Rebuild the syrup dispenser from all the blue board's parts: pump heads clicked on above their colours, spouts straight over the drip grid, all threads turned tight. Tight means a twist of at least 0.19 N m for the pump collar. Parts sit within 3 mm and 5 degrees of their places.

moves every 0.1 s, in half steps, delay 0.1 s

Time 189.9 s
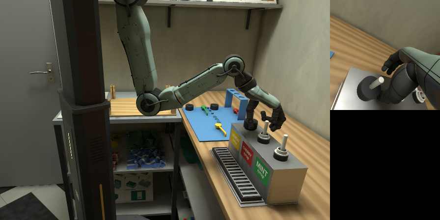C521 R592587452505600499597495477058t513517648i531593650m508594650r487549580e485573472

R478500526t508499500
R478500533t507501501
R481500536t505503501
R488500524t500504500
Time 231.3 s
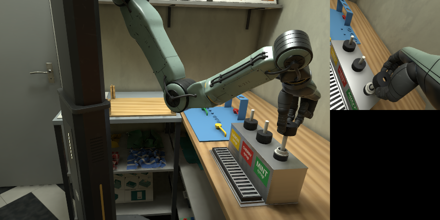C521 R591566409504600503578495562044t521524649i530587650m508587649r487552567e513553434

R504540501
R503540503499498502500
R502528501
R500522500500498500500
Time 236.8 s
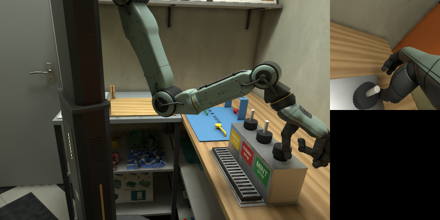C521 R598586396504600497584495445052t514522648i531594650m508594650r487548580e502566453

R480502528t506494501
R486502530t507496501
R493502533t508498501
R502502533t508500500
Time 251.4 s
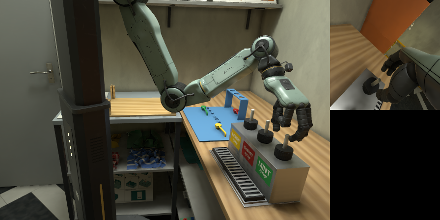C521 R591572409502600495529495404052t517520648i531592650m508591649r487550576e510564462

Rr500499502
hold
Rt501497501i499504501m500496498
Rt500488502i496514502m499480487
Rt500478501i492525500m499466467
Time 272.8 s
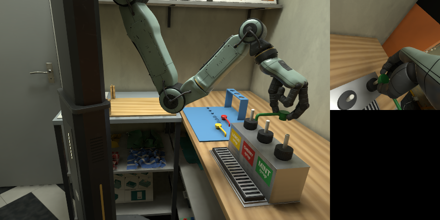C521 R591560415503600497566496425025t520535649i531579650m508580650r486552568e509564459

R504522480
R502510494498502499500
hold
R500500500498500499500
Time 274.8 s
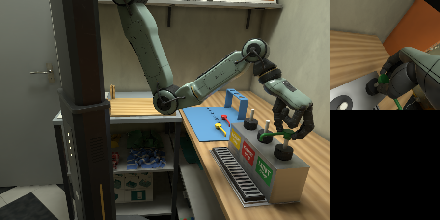C521 R593572410504600498567495426024t519535649i531578649m509579649r486552568e504566459

R500498500t502525492i498489497m499487496
R501492498t502522493i499490497m499489496
R500490500t502520494i499491497m499490496
R499492502t502518495i499492498
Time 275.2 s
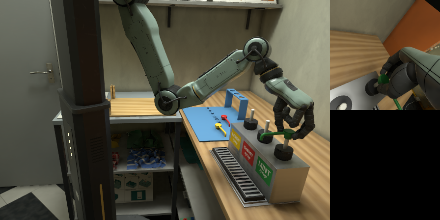C521 R593571410503600498567496426025t519535649i531578649m508579650r486552568e504566459

Rt502517496m500491497
Rt501516496i499493498
Rm500492497
R501496498502500501500t501516496
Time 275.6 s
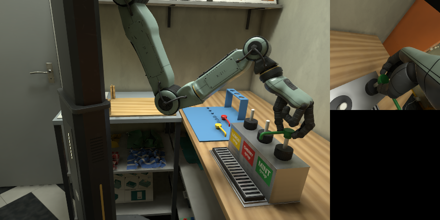C521 R593571410503600498567496426025t520534649i531578650m508579650r486552568e505566459

R501500498502500507500t501515496i499494498
R504504498504502511500
hold
Rm500493498
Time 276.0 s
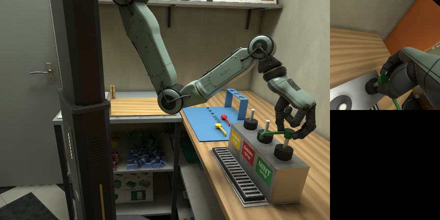C521 R594571410498600500566501425025t520534649i531578649m508579650r486552568e507565458

Ri499494499
hold
hold
hold
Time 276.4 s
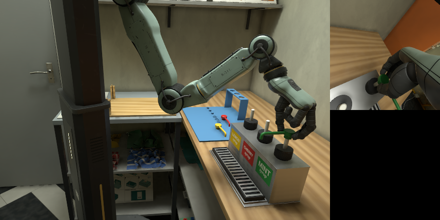C521 R594572410498600500566501425026t520534649i531579650m508579650r486552568e508564458

Rt500508498i499497499m500496498
R499502502t501500500i500500499m500499500
R499500502t500499500i500501500m500501500
R500494500
R500474500t500500499i500501501m500501500
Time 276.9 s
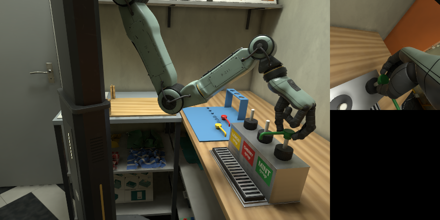C521 R594572410498600500566502425029t520532649i531580649m508580650r486552568e508565458

R501452506t500499500i500501500m500501500
R499452536500496500500t500495500i500505500m500505500r500500501
R495466569499490502500t500492500i500508500m500507500r500498505
R494484593499484502500i500506500r500497508
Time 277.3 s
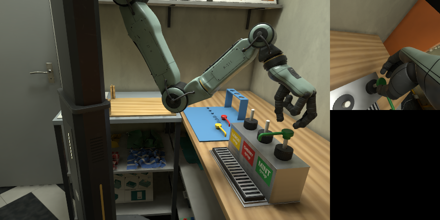C521 R593563415498600500568501427034t520530649i531583650m508583650r486552568e511563457

R493500606500478500500t500497500r500497508
R494512609500474500500r500499507
R493518606503472500500
R495520604503470500500r500500503
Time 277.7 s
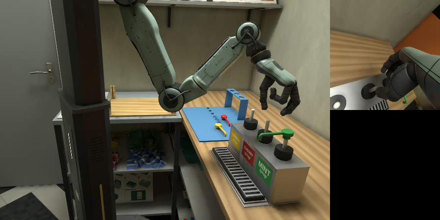C521 R592563438499600498580500439043t520525649i531587650m508587650r487548578e507566466

R493522606501468498500
R493526606501468498500
R493528606501466498500
R495528604501464498500
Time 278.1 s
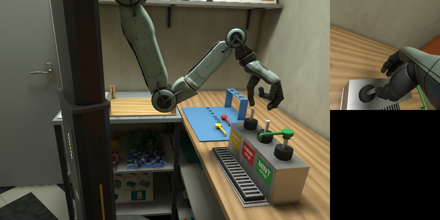C521 R591568462500600498592499460043t520525649i531587650m508587650r487548580e499569473

R493530603503464500500
R493532603503464500500
R496532603501464498500
R494534601501464498500
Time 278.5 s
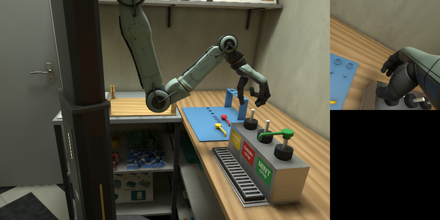C521 R589575484501600498599499487043t520525649i531587650m508587650r487548580e492571478

R493536603504464498500
R494536601504464498500
R494538599503464497500
R496540600503464497500
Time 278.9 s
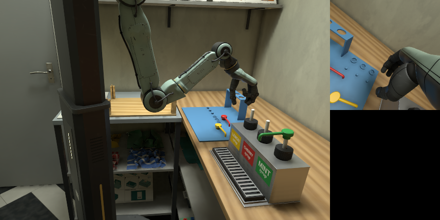C521 R588582507503600499599498514043t520525649i531587650m508587650r487548580e488572481

R496542600503466500500
R494544599503468500500
R494546599504470498500
R495550594504472498500
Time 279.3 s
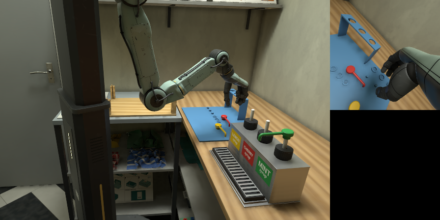C521 R587592529503600500592497539043t520525649i531587650m508587650r487548580e487572483

R495552591504472498500
R497554580504476498500
R498554566503482500500
R499548543501488498500
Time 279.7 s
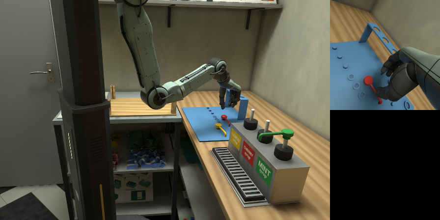C521 R586603548504600502583496556043t520525649i531587650m508588650r487548580e488572487

R498540524503490497500
R500524510
hold
R501500498502500501500
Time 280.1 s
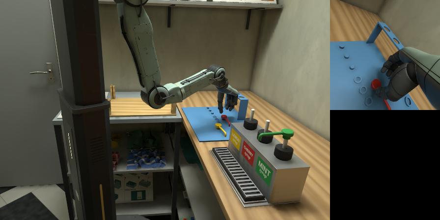C521 R585610553504600502579495561043t520525649i531587650m508588650r487548580e489572488

hold
hold
R499518502
R496536502
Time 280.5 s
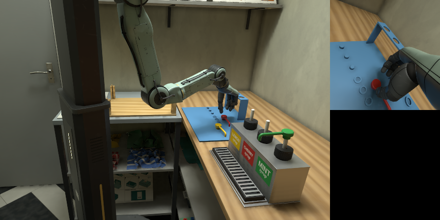C521 R586611553504600503579495561043t520525649i531587650m508588650r487548580e489572488

R496540502
R499534502
R500528500
R498520499
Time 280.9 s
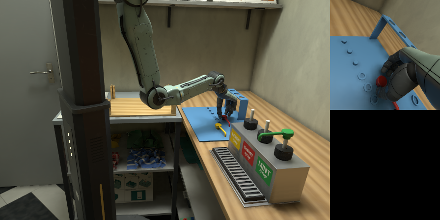C521 R585619553504600503579495561043t520525649i531587650m508588650r487548580e488572487

hold
R500502500
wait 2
Rt500503500i500499501m500498500
Rt500506500i500496501m500495500
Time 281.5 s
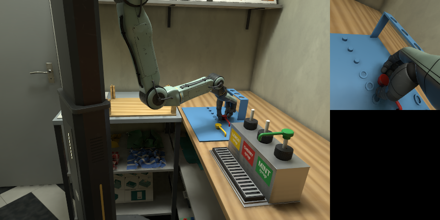C521 R585621553504600503579495560043t520525649i531587650m508588650r487548580e487572487

Ri500495500m500495500
Rt500505500i500493500m500494500
Rt500505500i500493500m500494500
Rt499505500i500494500m500494500
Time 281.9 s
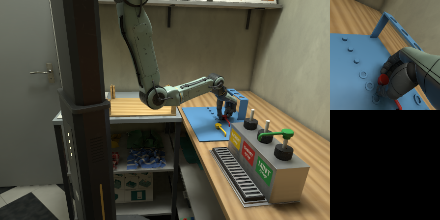C521 R585621553504600503579495560032t520531649i531583650m508582650r487548580e487572487

Rt499500500i500493500m500499500
Rt500505499i500496499m500498499
Rt501513497i499494498m500495498r500501497
Rt502521494i498492497m500491496r500500496
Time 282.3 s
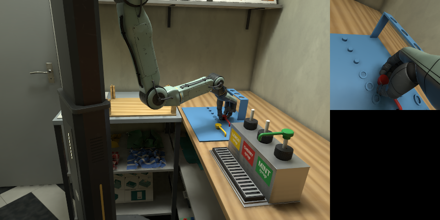C521 R585621553504600503579495560028t519531649i531577651m508579650r487548580e487572487

R500498500t502521494i498491497
R500484500t502521494i498489497m499490496r500500497
R501468496r500500497
R501456477500504500500r500500497
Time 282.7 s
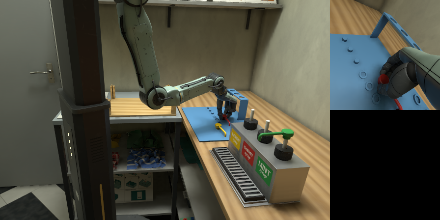C521 R585620553504600503579495560025t520534649i531578650m508579650r487548576e487572487

R501450454500508500500r500501497
R502444432500516500500m500490497r500501497
R502442416500526500500
R502440409500532500500r500501497
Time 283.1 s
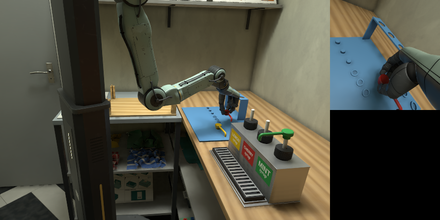C521 R585609544505600503583494555025t520534649i531578650m508578650r486549572e485573484

R502442409499534502500
R504444410499536502500
R504448410499536502500r500501498
R503450412499538502500
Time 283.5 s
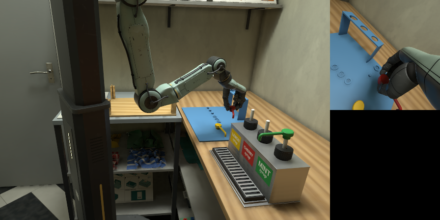C521 R586596524505600503595494532025t520534649i531578650m508578650r486550569e481574481

R501452413497538500500
R503454414496538502500
R504454416497538503500
R505456419499538502500
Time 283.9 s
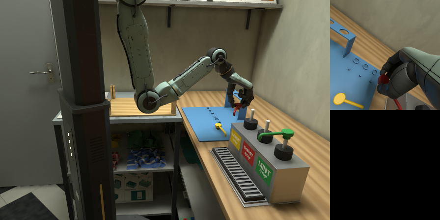C521 R586585505506600501600494504025t520534649i531578650m508578650r486551567e482574479

R503458417497538500500
R503456414497538500500
R503456414499538502500
R504460413499538502500
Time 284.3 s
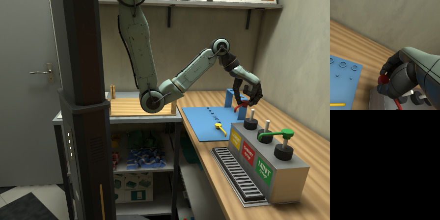C521 R587575486506600500597495476025t520534649i531578650m508578650r486551567e487573479

R504460410497540500500
R504460407497538500500
R505460403499538502500
R504462397499536502500
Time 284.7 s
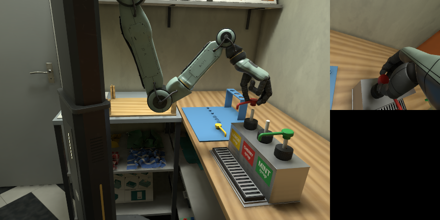C521 R587566467505600498586495449025t520534649i531578650m508578650r486551567e495571477

R505468396499534502500
R505482403497530500500
R503496414497524500500
R501514442497518500500
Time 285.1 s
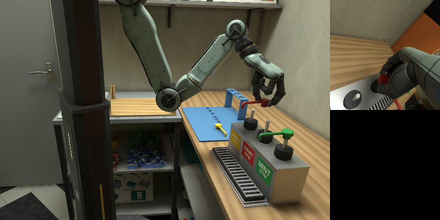C521 R588560445504600498571496429025t520534649i531578650m508578650r486551567e504568471

R500526469497512500500
R500520487
hold
hold
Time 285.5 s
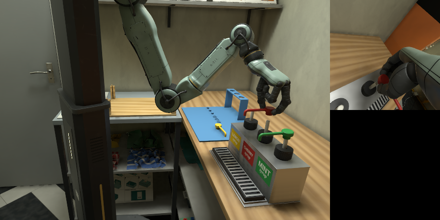C521 R589563436503600496564495423025t520534649i531578650m508578650r486551567e503568469

hold
R503514500501500498500t503529490i498485495m500486494
R504528501503498500500t503533488i498483494m499484493
R502526501i498482494
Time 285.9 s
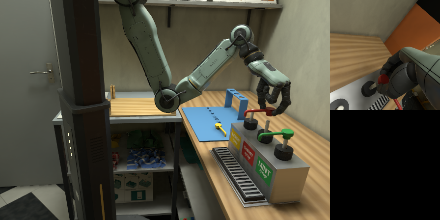C521 R589565436504600497564495423025t520534649i531577650m508578650r486551567e503568469

R500516500t504533487
R500514500
R502514501
R502516501
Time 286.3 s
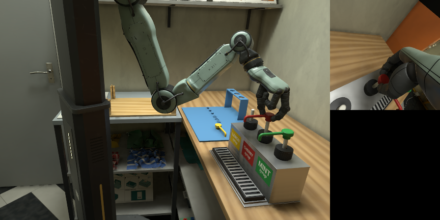C521 R589569436503600497564496424024t520535648i531577650m507578650r486551567e500569470

R502520501
R503524500500500503500
R502526501
R502524501
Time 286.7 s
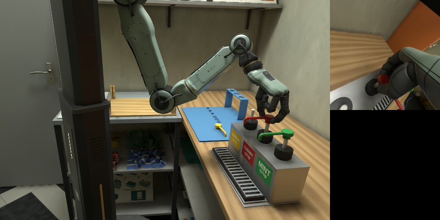C521 R590571436503600497564496423024t520534648i531577650m507578649r486551567e499569470

hold
hold
hold
hold
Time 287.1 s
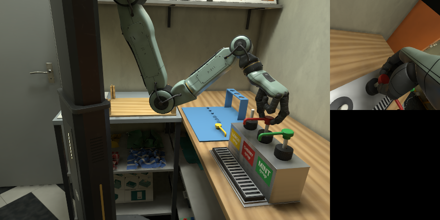C521 R590572436503600497564496423024t520534648i531577650m507578649r486551567e498570470

hold
hold
R500506500t503528491i497485495m500487495r500501500
R500498500t502525493i498487496m500488496
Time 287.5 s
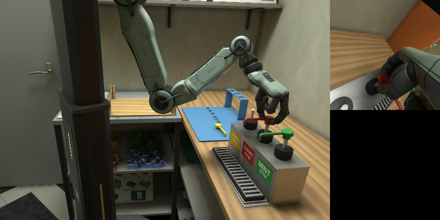C521 R590572436503600497564496423024t520534648i531577650m507578649r486551567e498570470

R503494500t502522494i498488497m501490497
R500490500t502520494i499489497m501491497
Rt502519495i498490497m500491497
R500496500t501518495
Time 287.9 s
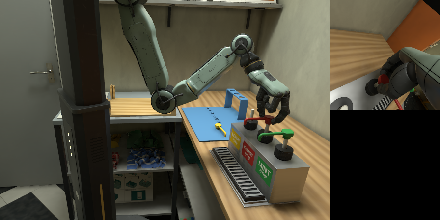C521 R590571436502600497564497423025t520534649i531577650m508578650r486552567e500569470

Ri498491497m499491497
Rt501517495m500492497
Rt502517496i499492498
R503500500503502503500
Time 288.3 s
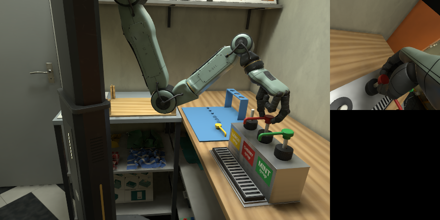C521 R590571436502600497564497423025t520533649i531577650m508578650r486552567e500569470

R504504498506504508500
Rt501516496
hold
R500500500
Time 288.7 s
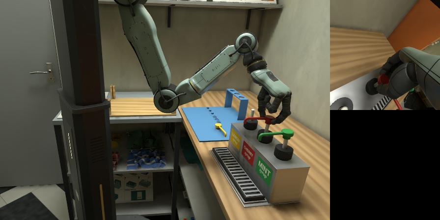C521 R590572436499600500563501422025t520533649i531577650m508578650r486552567e502568469

hold
hold
hold
Rt501512497i499494498m500494498
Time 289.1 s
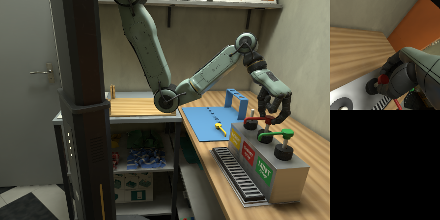C521 R590572436499600500563501422025t520533649i531577650m508578650r486552567e503568469

R500502500t500504499i500498499m500498499
R500500500t500499500i500501500m500501500
R500494500
R500474500i500501500m500501500
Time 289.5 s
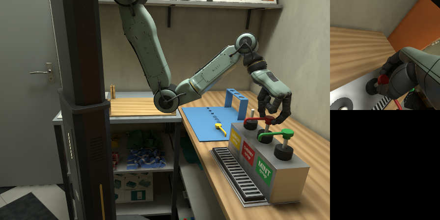C521 R590572436499600500563501422027t520532649i531578650m508579650r486552567e502568469

R498454506500498500500t500499500i500501500m500501500
R493452533500490500500t500497500i500503500m500503500
R485466565500478500500t500494500i500507500m500506500r500498505
R479492589500464500500t500494500i500508500m500507500r500499506
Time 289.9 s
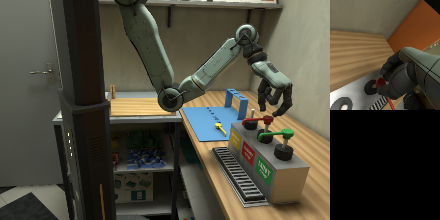C521 R590564439499600500566501425030t520530649i531579650m508580650r486552567e506567469

R477514600500454500500r500499506
R477528600500448500500r500499506
R479536599501442498500r500499505
R479542599501436498500i499500500r500498505
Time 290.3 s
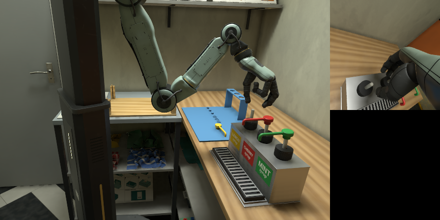C521 R585565460500600499586499450043t520525649i531587650m508587650r486550574e497570474

R478544596501434498500
R478546596503432497500r500499502
R478548596504432498500
R478552593504432498500
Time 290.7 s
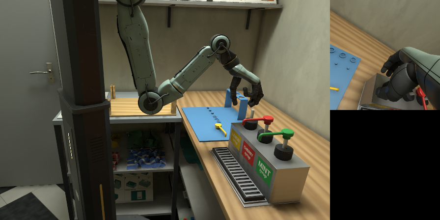C521 R580574481502600498600498497044t520525649i530587650m508587650r487548579e484573476

R481556590504432498500t500501500
R479560589504434498500
R480560587504436498500
R482566586504440498500
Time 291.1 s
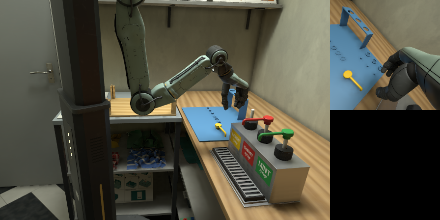C521 R576586501503600500588497547043t520525649i530587650m508587650r487548580e477574476

R484568580504444498500
R484570567503452500500
R488566552503462500500
R493556533504474501500
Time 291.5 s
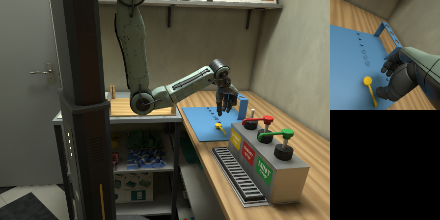C521 R572601518503600502561497579043t520525649i530587650m508587650r487548580e476574477

R496544517504482501500
R498526506
R499508502501498498500
hold
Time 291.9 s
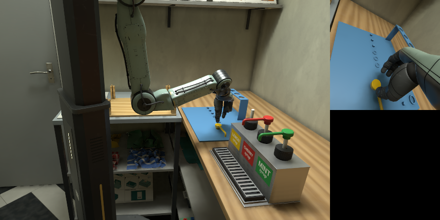C521 R571610523502600504549495587043t520525649i530587650m508587650r487548580e477574477

hold
R496520499
R494538498
R496540499
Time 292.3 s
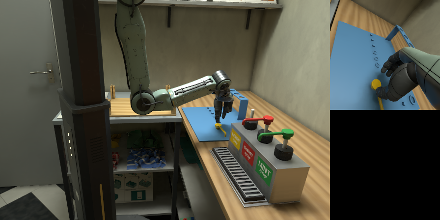C521 R571612523503600504549495587043t520525649i530587650m508587650r487548580e476574477

R500534500500500500500
R500528500
R500518500
R500508500
